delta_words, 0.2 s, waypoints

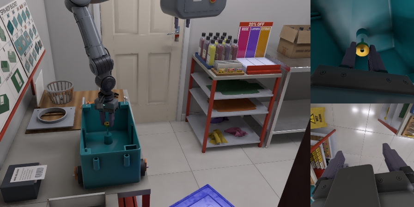R 218 452 2055, 0 100 0, 86 0 51, 94. L -195 682 1048, 0 100 0, -95 0 31, 30. Base. Camera 795, 2 48 88, 100 -4 0

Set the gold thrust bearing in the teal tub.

R up 1 L down 5 tipaway 0 close 12 B500500500
